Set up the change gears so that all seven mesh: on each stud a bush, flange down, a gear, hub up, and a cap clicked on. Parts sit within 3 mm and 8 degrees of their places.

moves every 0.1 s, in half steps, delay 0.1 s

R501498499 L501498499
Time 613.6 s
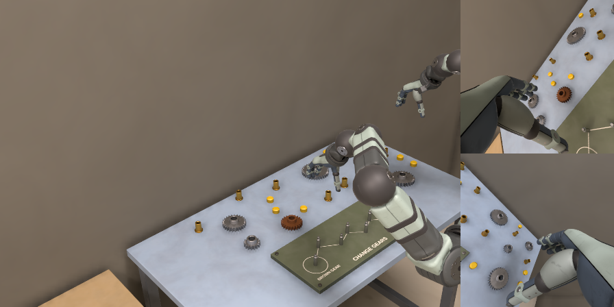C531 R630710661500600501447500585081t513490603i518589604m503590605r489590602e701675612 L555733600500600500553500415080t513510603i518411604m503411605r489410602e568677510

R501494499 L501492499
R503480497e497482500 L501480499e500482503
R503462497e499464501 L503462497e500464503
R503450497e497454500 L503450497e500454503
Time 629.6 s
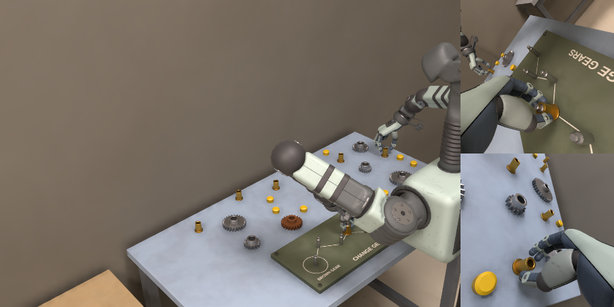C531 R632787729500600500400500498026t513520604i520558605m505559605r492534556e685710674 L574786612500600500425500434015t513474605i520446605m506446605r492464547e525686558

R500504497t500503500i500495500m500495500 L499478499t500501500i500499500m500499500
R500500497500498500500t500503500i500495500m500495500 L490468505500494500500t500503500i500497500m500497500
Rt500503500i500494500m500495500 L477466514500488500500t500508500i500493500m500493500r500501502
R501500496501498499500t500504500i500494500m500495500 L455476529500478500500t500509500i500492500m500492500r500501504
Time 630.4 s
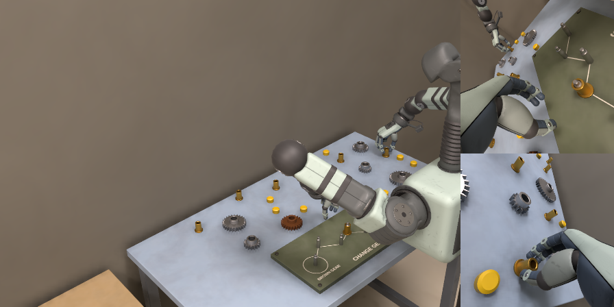C531 R632789729500600500400500495015t513522604i520550605m505550605r492534556e684711674 L559779622500600500444500417034t512484605i520437605m506437605r492466553e525683553

R500480494500498500500i499495498m500496498r500500497 L417500557501460501500
R498470485500492500500i499494498 L417500557501460501500
R496464472500486500500m500495498r500500498 L415500556501460501500
R490466451500480500500r500500498 L415500556500460500500
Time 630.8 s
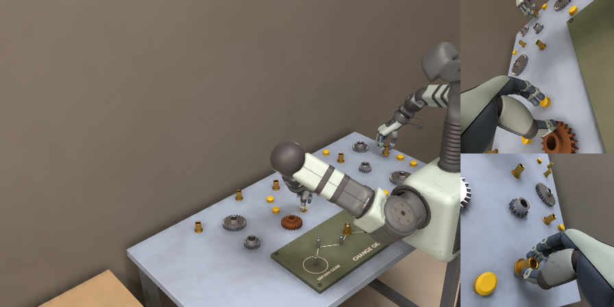C531 R631785728500600500400500491013t513525604i520550605m505550605r492534553e684709674 L541779635500600500469500405034t512484605i520438605m506437605r492466555e525685556

R488470433500476500500r500500498 L417500557500460500500
R484476416500470500500e525478487 L417500557501462501500
R482478403500466500500r500500498e522480487 L415500559501460501500
R481482395499462501500 L415500559501460501500
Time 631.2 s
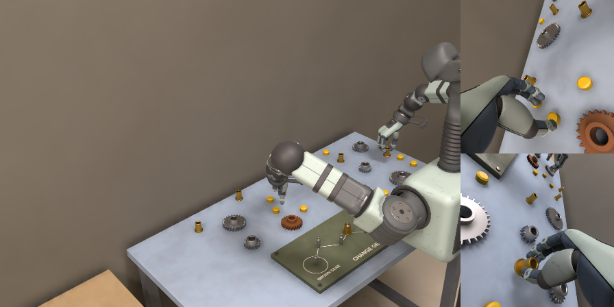C531 R629780713500600500404500473013t513524604i520550605m505550605r492534551e689703671 L523779647500600500498500400034t512484605i520438605m506437605r492466555e525689563

R480484391499462501500 L417500557501460501500
R480486391499462499500r500501498 L417500557501460501500
R478486392499462499500 L418500556501462501500
R478488392499462499500 L425504551500464500500
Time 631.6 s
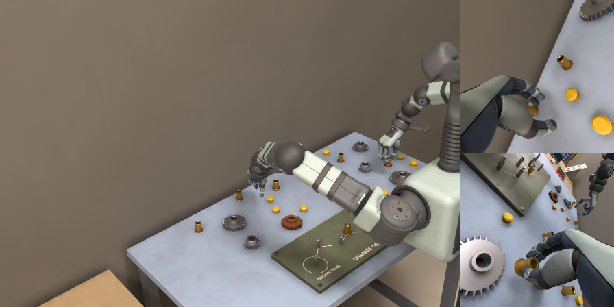C531 R625777691500600500415500447013t513524604i520550605m505550605r492534549e694698668 L505779659500600500526500404034t512484605i520438605m506437605r492466555e528696573

R480488393499464501500 L433506545500468500500
R480486391499462501500t502510497r500501499 L445508537501474501500
R480486391500462500500 L458508526501480501500
R480486391500462500500e473484503 L471510514501484501500
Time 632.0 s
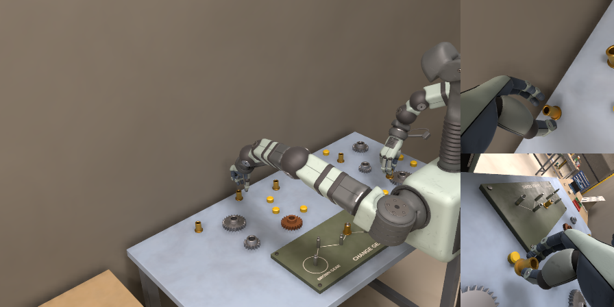C531 R621775669500600500433500426013t513524604i520550605m505550605r492535547e693694666 L492781668501600500546499411034t512484605i520438605m506437605r492466555e533707585

R481486392500464500500 L483510507501490501500
R480488393497464500500 L493506502
R480490396497464500500
R482490406499468501500
